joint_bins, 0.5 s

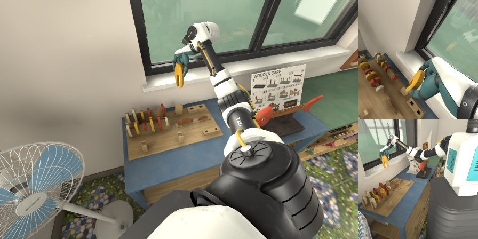R joints 43 50 79 60 -89 -1, 534 -512 351, 1 22 -97, 100 -1 0, 35, tips 15 11 124, 15 78 126, 6 45 63, -10 42 56, -22 41 51. Torso joints 440. Base. Head -43 49. Camera 50 -59 740, 48 -44 -76, -68 -73 0

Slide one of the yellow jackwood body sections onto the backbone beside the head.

125 132 130 132 130 129 53 128 128 128 128 128 128 128 128 128 128 128 128 128 128 128 128 102 108 108 128 128
